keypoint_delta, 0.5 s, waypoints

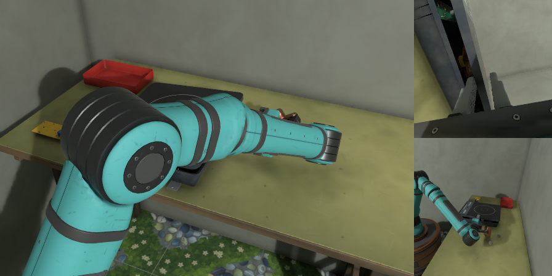R 61 553 802, -92 4 38, -4 -100 2, 24. Base. Camera 639, 1 59 80, 100 -1 0

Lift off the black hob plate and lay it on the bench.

R454504518499486501502495500 B500500500
